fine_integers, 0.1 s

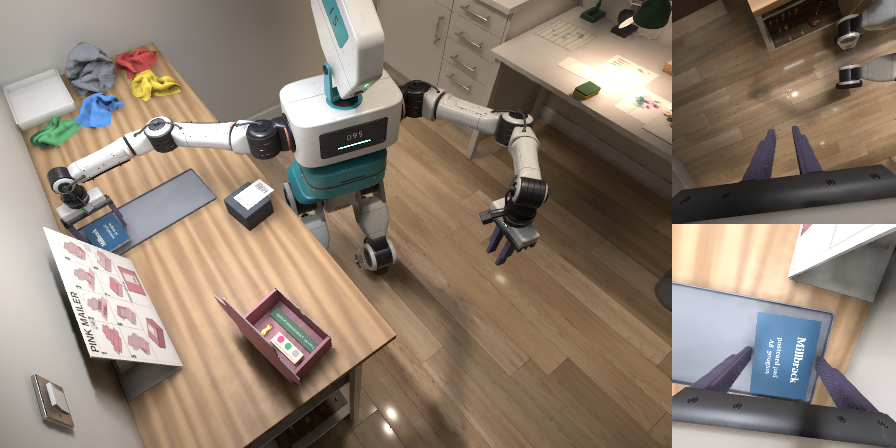R -38 -809 30, 0 0 -100, 37 -93 0, 115. L 560 246 180, 0 0 -100, -100 -2 0, 30. Base. Camera 986 -337 1157, -56 18 -81, 34 94 -3
-3758,-80924,3049,-30826,-5939,64,11491,56002,24590,17975,22407,-21963,-21,3000,0,0,0

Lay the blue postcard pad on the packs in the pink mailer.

-3734,-80944,2790,-30838,-5934,57,11491,55994,24613,17973,22412,-21965,-17,3000,19,1,4
